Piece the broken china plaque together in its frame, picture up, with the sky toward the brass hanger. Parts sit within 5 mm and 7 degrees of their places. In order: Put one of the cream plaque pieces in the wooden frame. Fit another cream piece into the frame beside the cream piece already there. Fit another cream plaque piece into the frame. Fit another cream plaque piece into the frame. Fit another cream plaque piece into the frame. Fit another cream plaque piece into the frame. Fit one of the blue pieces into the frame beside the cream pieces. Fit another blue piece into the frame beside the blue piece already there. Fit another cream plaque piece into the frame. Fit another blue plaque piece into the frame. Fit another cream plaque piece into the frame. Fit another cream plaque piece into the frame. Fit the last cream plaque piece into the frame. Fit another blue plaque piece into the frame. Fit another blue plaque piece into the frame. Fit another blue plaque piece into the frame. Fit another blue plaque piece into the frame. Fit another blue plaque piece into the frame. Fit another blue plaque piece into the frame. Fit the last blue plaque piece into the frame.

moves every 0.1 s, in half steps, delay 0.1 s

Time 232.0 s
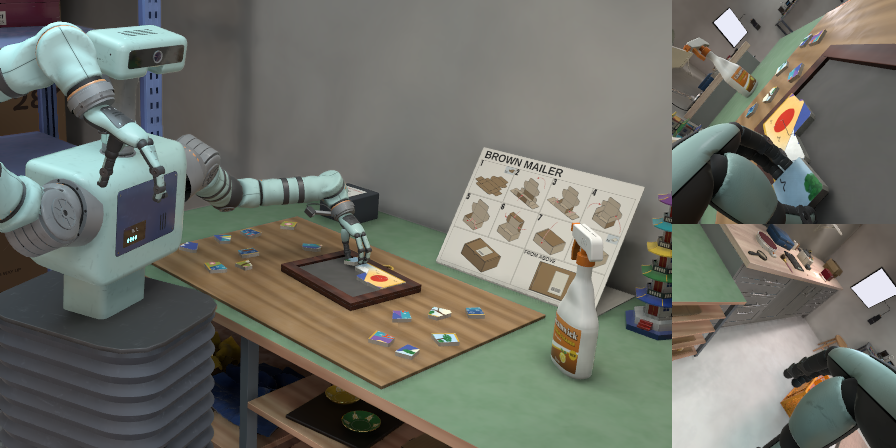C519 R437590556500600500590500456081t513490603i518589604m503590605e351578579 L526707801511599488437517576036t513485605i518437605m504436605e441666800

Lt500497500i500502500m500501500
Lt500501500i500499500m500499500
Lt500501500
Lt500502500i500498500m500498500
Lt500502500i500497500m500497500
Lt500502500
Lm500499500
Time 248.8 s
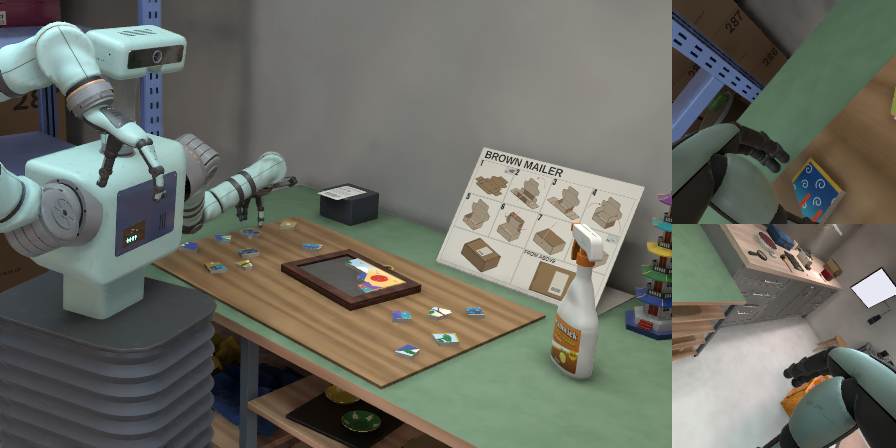C519 R437590556500600500590499456081t513490603i518589604m503590605e351578579 L453703860500600500572499431060t513497605i518425605m503425605e420679791

L492506509502488500500
L495502503500494500500
hold
hold
hold
hold
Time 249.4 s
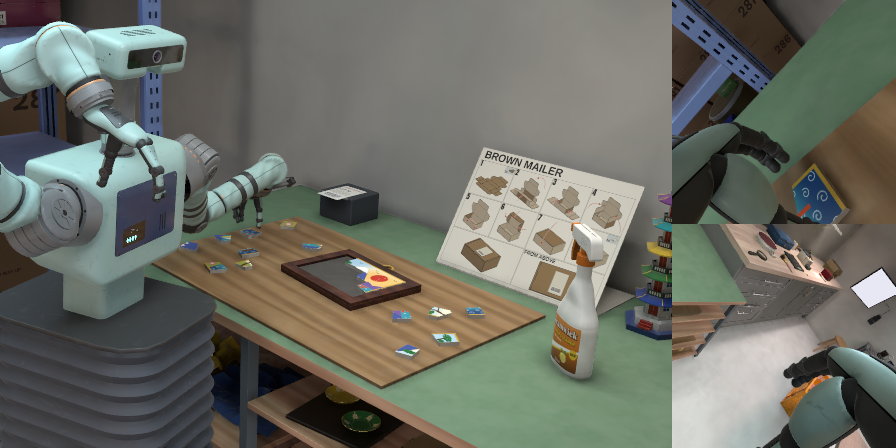C519 R437590556500600500590499456081t513490603i518589604m503590605e351578579 L452705861500600500576500435060t513497605i518425605m503425605e421679792

L500498498
hold
L500496498
L500496498
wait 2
L502512498
L504524499
L502526500
L500520500t500498500i500504500m500503500
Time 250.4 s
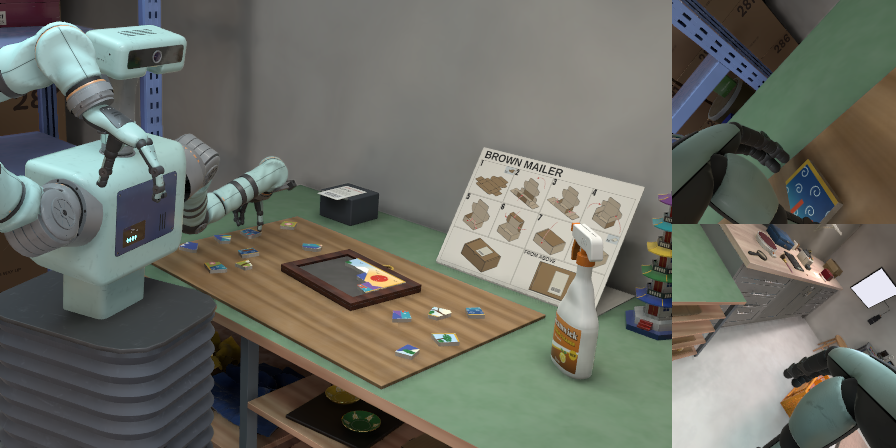C519 R437590556500600500590499456081t513490603i518589604m503590605e351578579 L452708861500600500576500435060t513497605i518425605m503425605e421679791

L500512498t500492500i500509500m500508500
L500504498t500489500i500506500m500510500
L500500500i500505500m500505500
Lt499500500i500501500m500500499
Lt500496500i500504500m500501500
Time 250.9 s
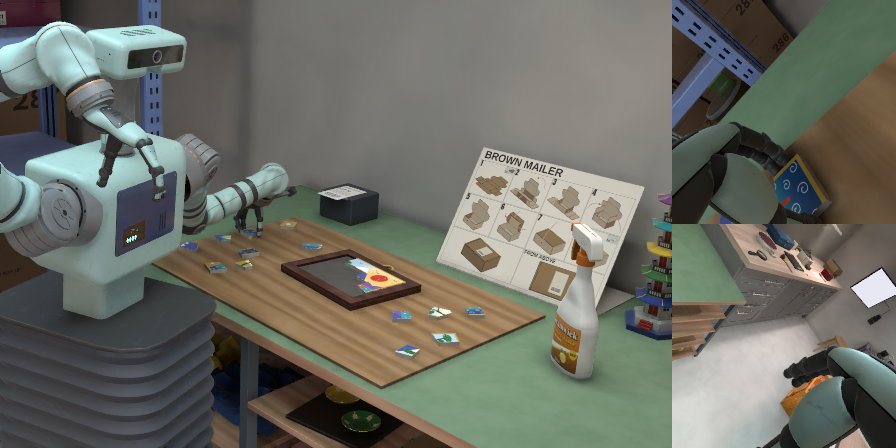C519 R437590556500600500590499456081t513490603i518589604m503590605e351578579 L452711861500600500576500435049t513492605i518431605m503430605e420679791

Lt500492500i500506500m500503500
L500496500t501489499i500507499
L500486498500502500500m500504499
L501476496t501489499i499507499m500504499e495496503
L504476491500508500500i499508500m500505499
L510480482500516500500t500489499
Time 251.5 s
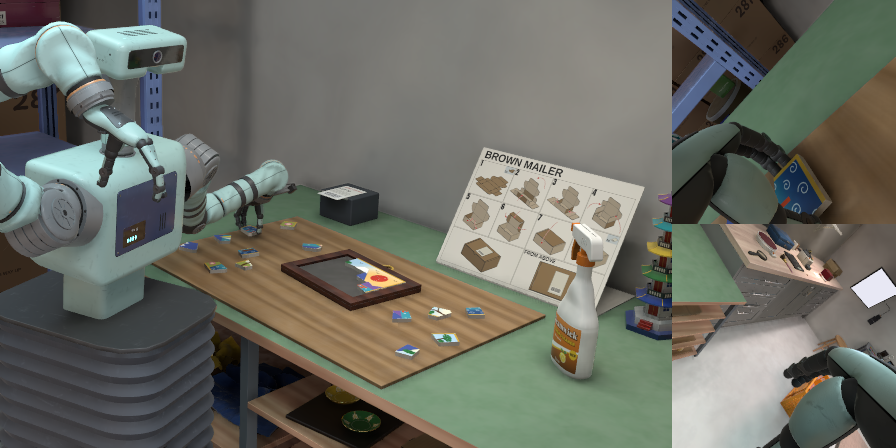C519 R437590556500600500590499456081t513490603i518589604m503590605e351578579 L453708860500600500574500433048t513492605i517432605m503431605e419679791

L516482471500524500500
L524484466500530500500
L526486463500534500500
L527488461500536500500
L525488458500536500500
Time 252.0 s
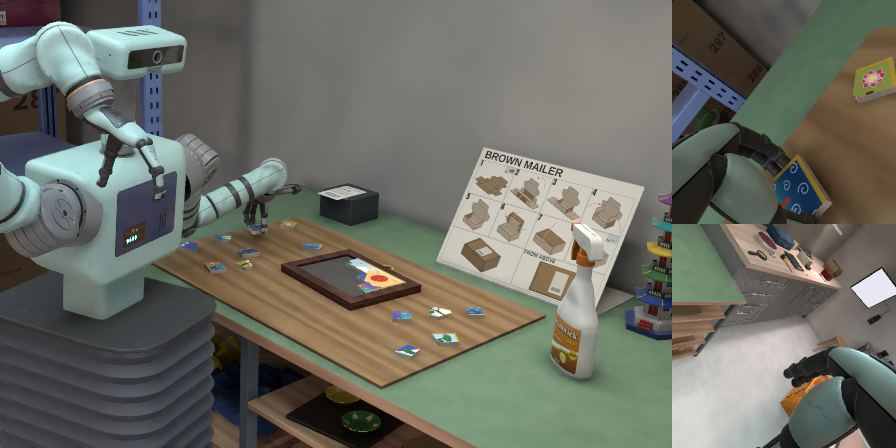C519 R437590556500600500590500456081t513490603i518589604m503590605e351578579 L459704851500600500552500414048t513492605i517432606m503432605e413681788

L527490459498538500500
L527490461498538500500e470490498
L527492459498536500500e470488498
L527492459498536500500
L527492461500536500500
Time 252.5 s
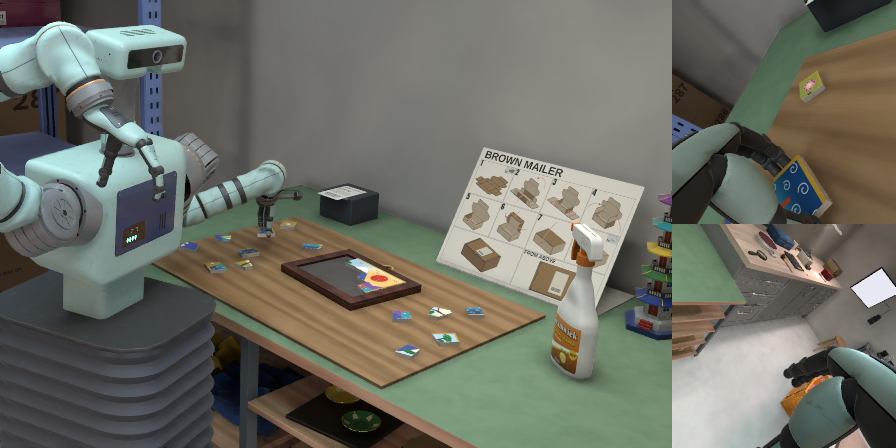C519 R437590556500600500590499456081t513490603i518589604m503590605e351578579 L466703840500600500522500402048t513492605i517432606m503432605e407679786

L527494461500536500500
L527494459498538500500
L527492459498538498500
L527494461500536500500
L527494461500536500500
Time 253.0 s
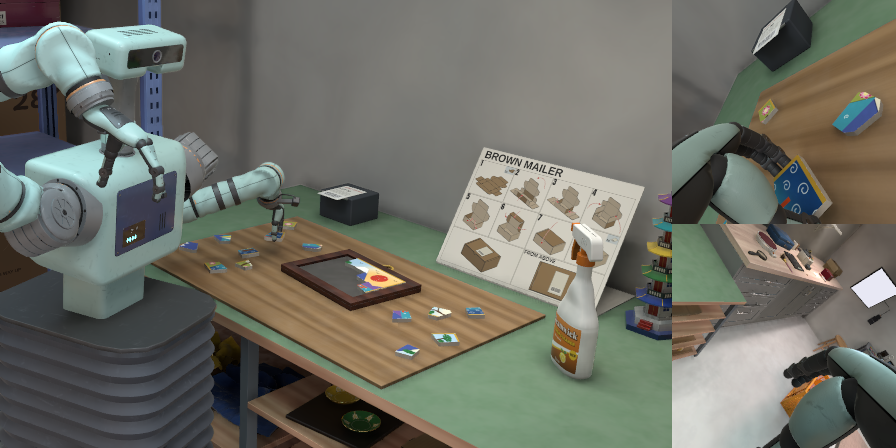C519 R437590556500600500590499456081t513490603i518589604m503590605e351578579 L473702829500600500486500401048t513492605i517432606m503432605e401677786

L527494461498536500500
L527494461498536500500
L527494459498538500500
L527494461500538500500
L527494461500536498500
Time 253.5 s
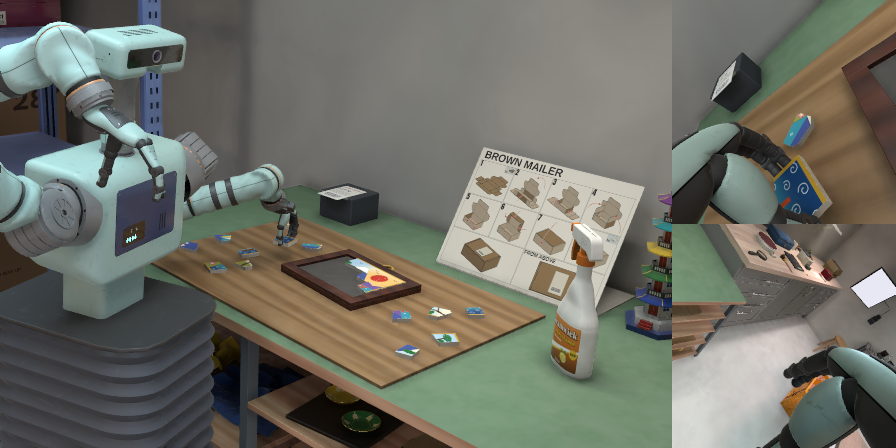C519 R437590556500600500590499456081t513490603i518589604m503590605e351578579 L481700817499600500449500414048t513492605i517432606m503432605e398675786

L527496459498536498500
L527496461498536500500
L527496461500536500500
L527496459500538500500
L527496461498538500500
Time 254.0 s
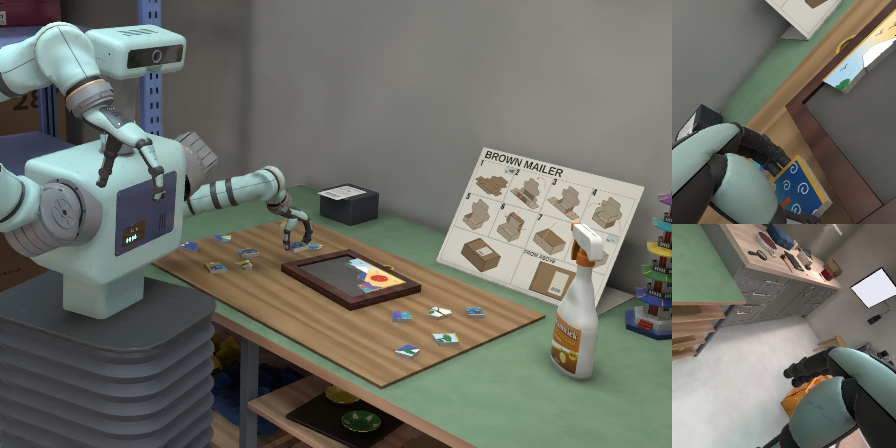C519 R437590556500600500590499456081t513490603i518589604m503590605e351578579 L488700806500600501425500434048t513492605i517432606m503432605e398673788

L527496461498536500500
L527496461500536500500
L527496459500536500500
L527496459498536498500
L527496461498536498500
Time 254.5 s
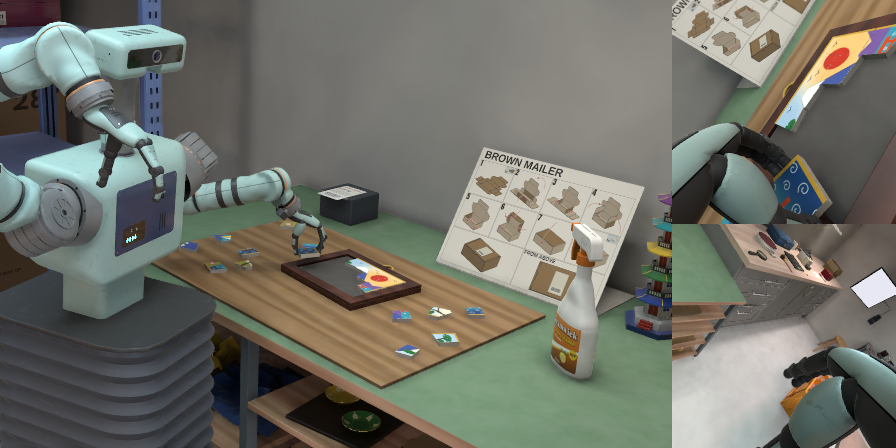C519 R437590556500600500590499456081t513490603i518589604m503590605e351578579 L496700795500600501407500464048t513492605i517432606m503432605e402671791

L527498461500538498500
L527498461501538496500
L527496461499536496500e522508505
L527498461499536496500e523506505
L527498461499536494500e525502507
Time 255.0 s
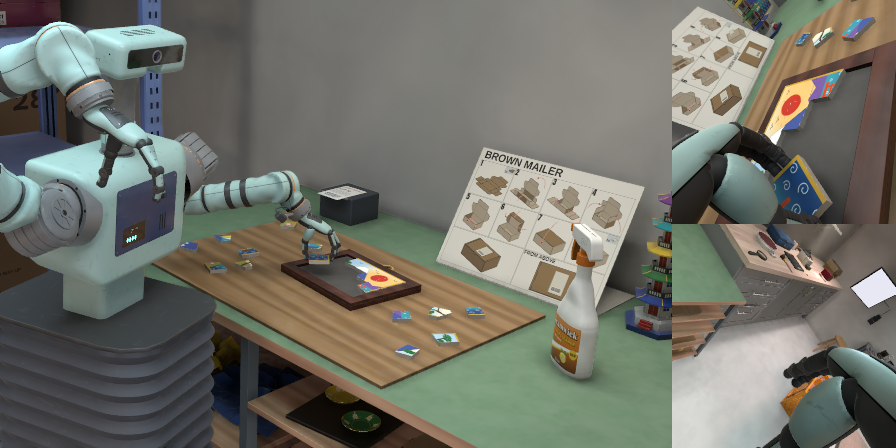C519 R437590556500600500590499456081t513490603i518589604m503590605e351578579 L504700783503600500400503503048t513492605i517432606m503432605e409671794

L525496460499536494500e525502507
L525498460499536496500
L527498461497536495500
L525500460497536495500
L527498461497536493500
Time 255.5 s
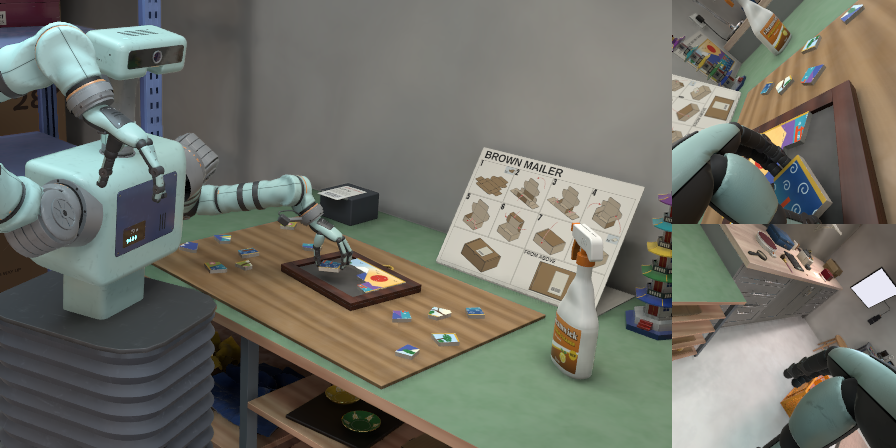C519 R437590556500600500590499456081t513490603i518589604m503590605e351578579 L511700771508600497407508537048t513492605i517432606m503432605e417671797

L527498461497536493500
L524500462497536495500e543506501
L525500460497538497500e547506500
L527500461498536498500
L524502464498532498500
